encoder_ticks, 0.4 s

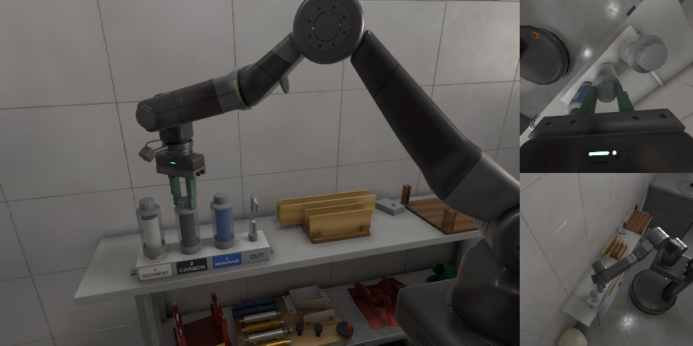R joints -61 53 51 0 75 99, 435 541 181, 0 0 -100, 62 78 0, 34. Torso joints 463. Base. Camera -279 491 500, 92 -18 -34, -20 -98 -3
1354,2652,2628,2047,2907,3178,34,463,0,0,2048

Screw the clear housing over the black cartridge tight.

1356,2652,2626,2050,2911,3740,28,463,0,0,2048
